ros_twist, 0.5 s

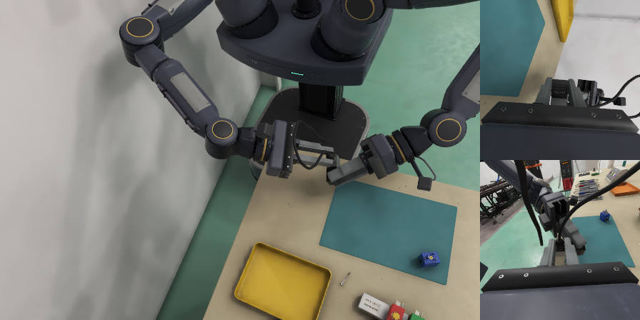R 457 255 955, -33 90 -28, 94 32 -10, 16. L 481 288 924, 66 -69 -31, 23 -21 95, 29. Camera 828 384 1648, -36 -37 -86, -46 87 -18

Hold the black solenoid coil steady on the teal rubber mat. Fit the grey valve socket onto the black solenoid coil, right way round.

right_twist: {linear: {x: 0.000, y: -0.003, z: 0.002}, angular: {x: 0.00, y: 0.00, z: 0.00}}
right_gripper: {position: 0.031}
left_twist: {linear: {x: 0.000, y: 0.000, z: 0.000}, angular: {x: 0.00, y: 0.00, z: 0.00}}
left_gripper: {position: 0.000}
